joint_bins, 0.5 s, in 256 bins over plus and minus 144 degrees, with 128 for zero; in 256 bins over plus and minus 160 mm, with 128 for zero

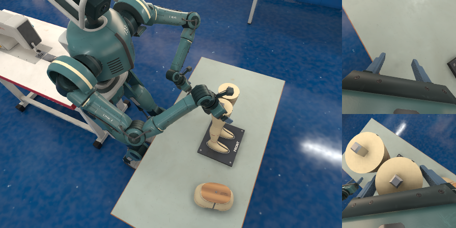R joints 53 4 -38 82 -139 89 -5, 576 27 360, 35 42 -84, 77 -64 0, 109. L joints 59 46 -125 114 -163 84 150, 315 297 81, 37 44 -82, 76 -65 0, 72. Torso joints 391. Base. Camera 662 -525 1175, -29 46 -84, 89 45 -6

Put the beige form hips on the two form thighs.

129 132 131 136 131 135 131 253 128 128 128 128 128 128 128 166 128 128 128 128
